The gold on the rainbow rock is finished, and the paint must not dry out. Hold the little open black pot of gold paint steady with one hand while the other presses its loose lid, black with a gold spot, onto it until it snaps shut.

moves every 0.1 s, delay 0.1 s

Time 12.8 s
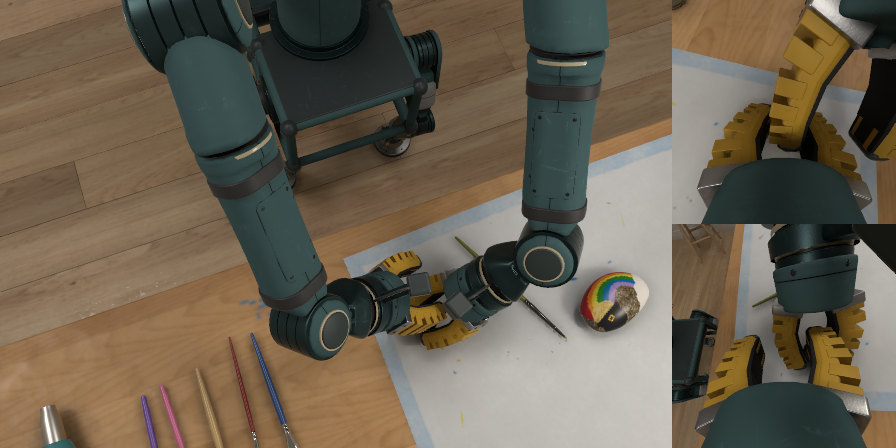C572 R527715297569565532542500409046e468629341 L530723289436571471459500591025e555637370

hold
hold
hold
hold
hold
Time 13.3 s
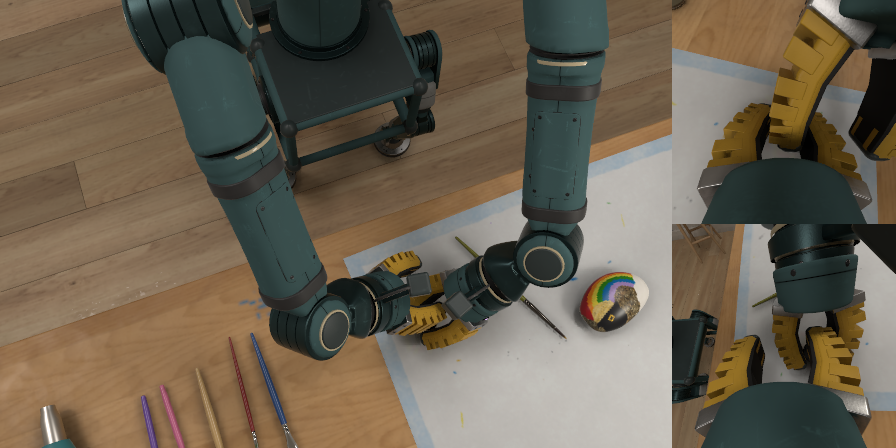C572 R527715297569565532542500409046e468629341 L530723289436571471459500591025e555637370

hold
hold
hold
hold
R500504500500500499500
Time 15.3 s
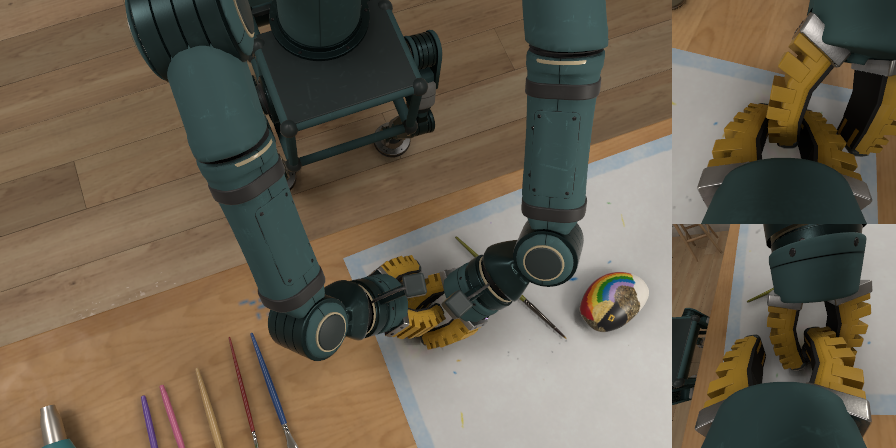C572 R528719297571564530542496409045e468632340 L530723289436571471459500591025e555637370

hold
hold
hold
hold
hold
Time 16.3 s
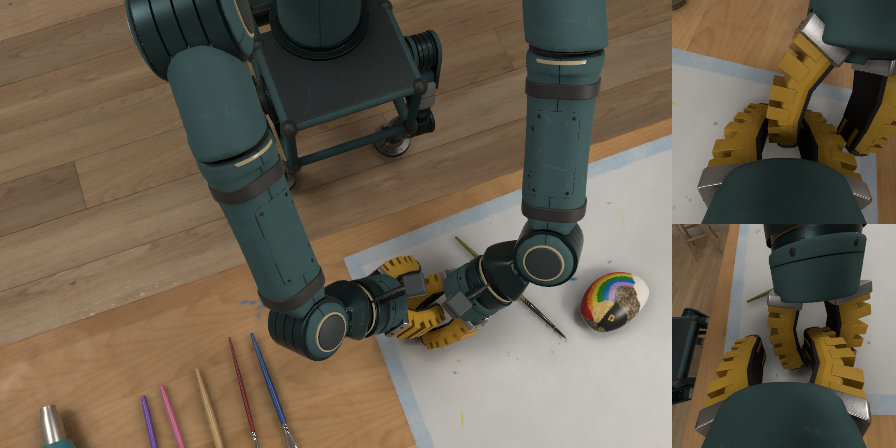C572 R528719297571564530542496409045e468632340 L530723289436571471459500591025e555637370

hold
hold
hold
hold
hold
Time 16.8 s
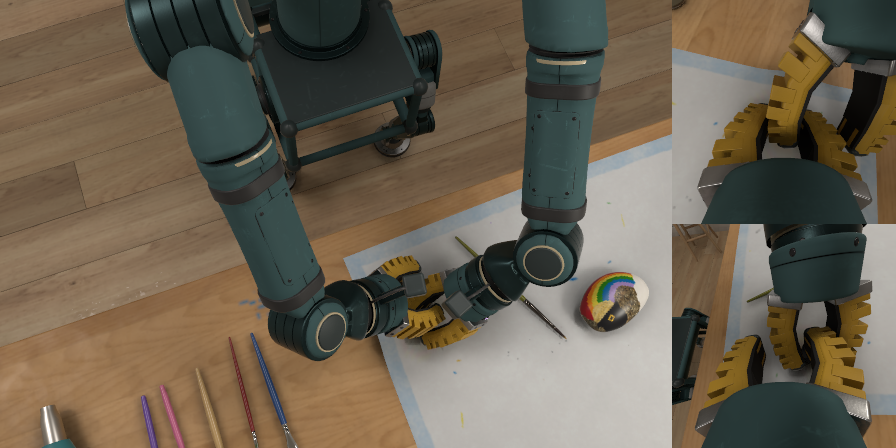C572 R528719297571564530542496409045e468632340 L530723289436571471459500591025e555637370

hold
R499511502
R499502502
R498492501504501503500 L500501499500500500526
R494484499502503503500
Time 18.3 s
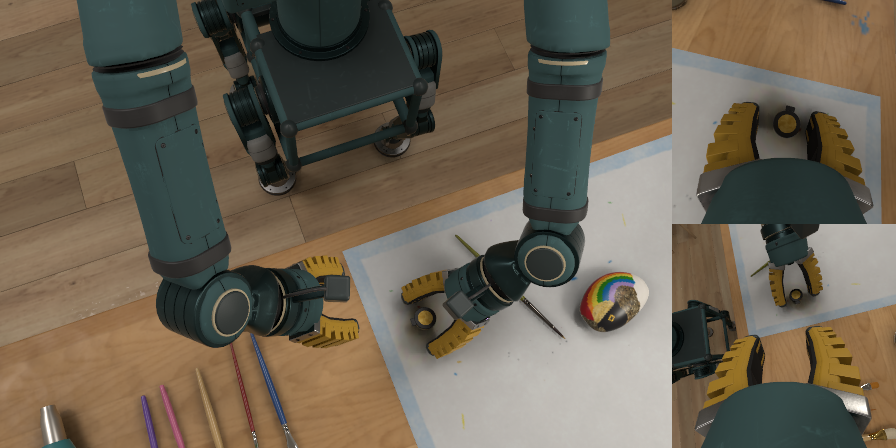C572 R497692288560579513521500402046e457604350 L531720289436571470458500591051e556634370

R489494497499505504500 L514468513504489495500
R495497499 L514463516504485494500
L513466517505484494500
R500500500500500501500 L511471515506484493500
L508477512506484493500
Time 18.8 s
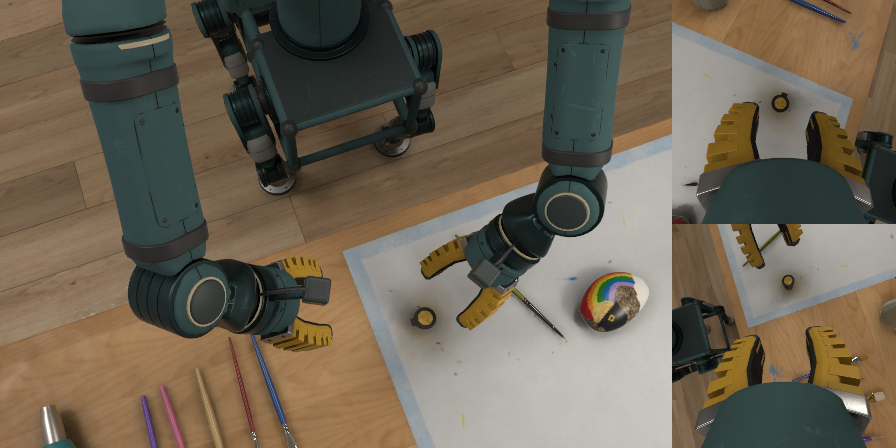C572 R494690287557581510517500401046e457602351 L538704297450578462439499579051e552609379

L505484509505485494500
L504490506504488495500
L502495502503493496500
hold
hold
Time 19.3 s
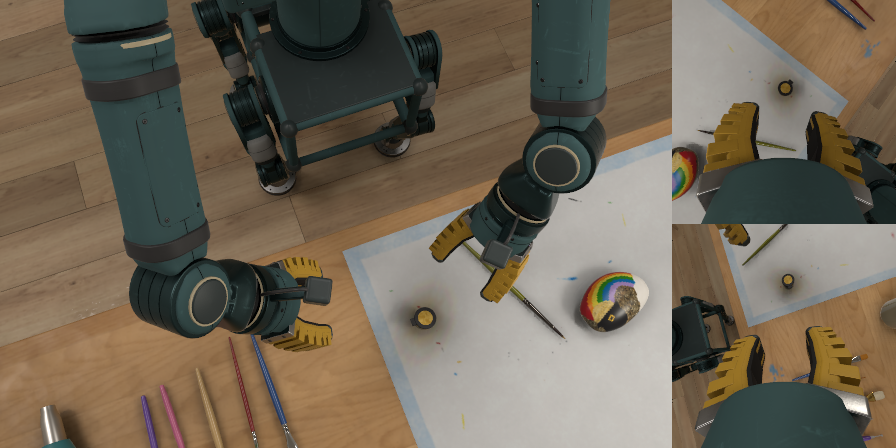C572 R494690287557582510516500401046e457602351 L540698300466585459424500565051e545601382

hold
hold
hold
hold
hold
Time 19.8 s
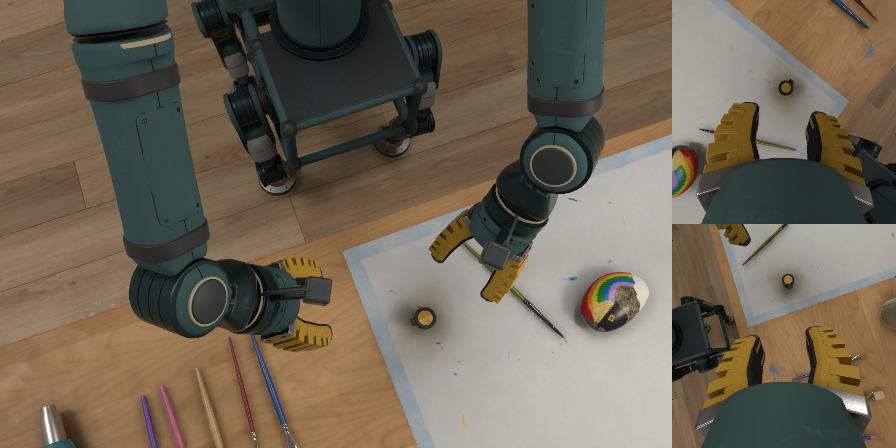C572 R494690287557582510516500401046e457602351 L540698300466585460424500565051e545601382

hold
hold
hold
hold
hold
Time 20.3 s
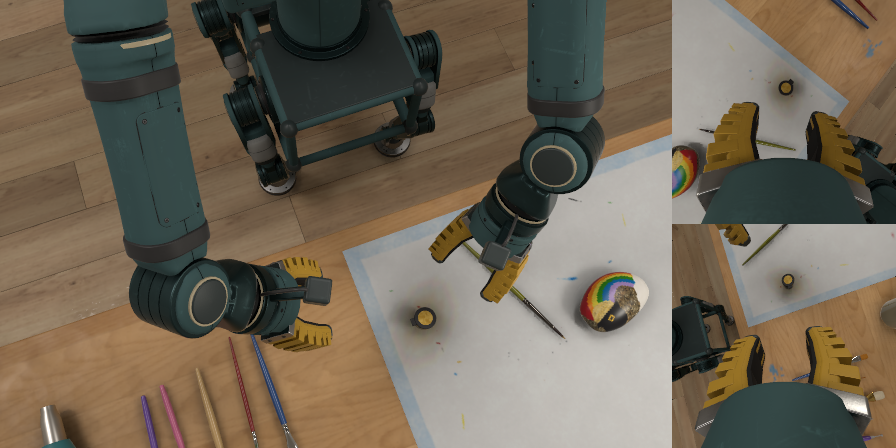C572 R494690287557582510516500401046e457602351 L540698300466585460424500565051e545601382

hold
hold
hold
hold
hold
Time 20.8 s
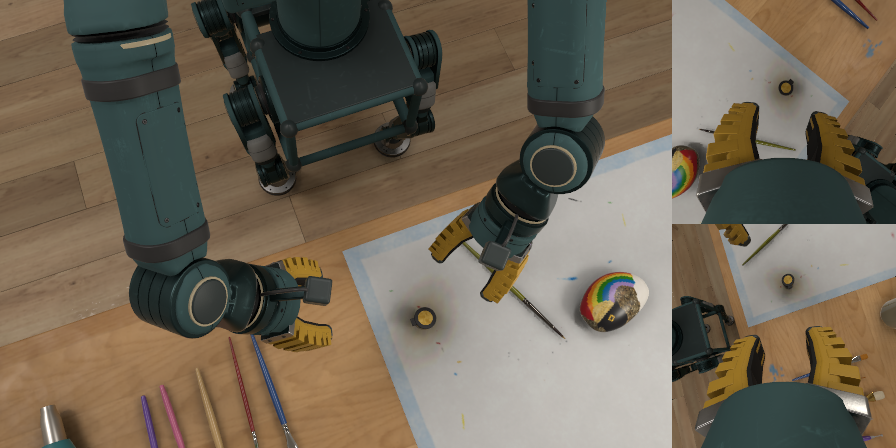C572 R494690287557582510516500401046e457602351 L540698300466585460424500565051e545601382

hold
hold
hold
hold
hold
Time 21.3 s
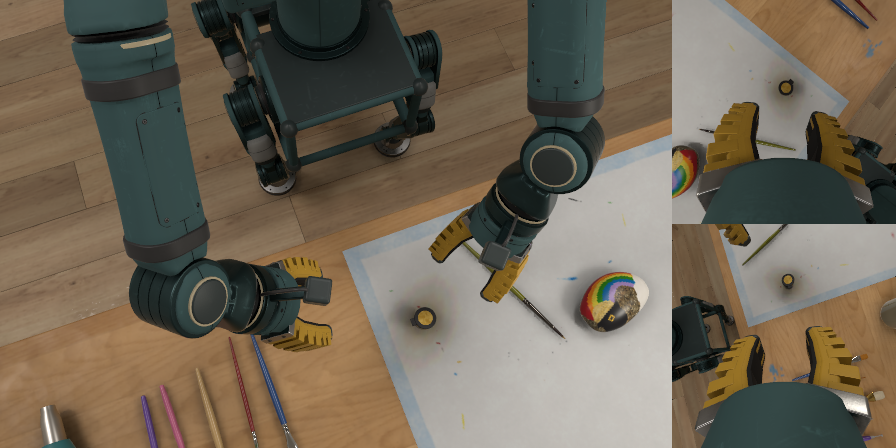C572 R494690287557582510516500401046e457602351 L540698300466585460424500565051e545601382

done
